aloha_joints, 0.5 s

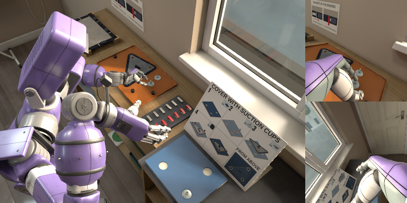R joints 126 50 -44 122 -99 108 -46, 438 -141 568, 45 67 -59, 68 -68 -25, 96, tips 15 -12 123, 21 106 124, 4 106 125, -13 107 122. L joints -12 42 15 122 -9 -61 130, 392 467 82, 73 -3 -68, -4 -100 1, 15, tips 15 -26 124, 15 -68 125, 7 -43 74, -10 -40 66. Torso joints 464. Base. Camera 448 -602 1195, -1 64 -77, 100 0 -1
[-0.213, 0.736, 0.260, 2.137, -0.149, -1.065, 2.275, 0.15, 0.015, -0.026, 0.124, 0.015, -0.068, 0.125, 0.007, -0.043, 0.074, -0.010, -0.040, 0.066, 2.193, 0.872, -0.770, 2.130, -1.731, 1.891, -0.798, 1.00, 0.015, -0.012, 0.123, 0.021, 0.106, 0.124, 0.004, 0.106, 0.125, -0.013, 0.107, 0.122, 0.464, 0.000, 0.000, 0.000]

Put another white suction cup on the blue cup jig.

[-0.226, 0.725, 0.318, 2.020, -0.148, -1.019, 2.307, 0.15, 0.015, -0.026, 0.124, 0.015, -0.068, 0.125, 0.007, -0.044, 0.074, -0.010, -0.040, 0.066, 2.190, 0.873, -0.771, 2.132, -1.732, 1.889, -0.797, 1.00, 0.015, -0.012, 0.123, 0.021, 0.106, 0.124, 0.004, 0.106, 0.125, -0.013, 0.107, 0.122, 0.465, 0.000, 0.000, 0.000]
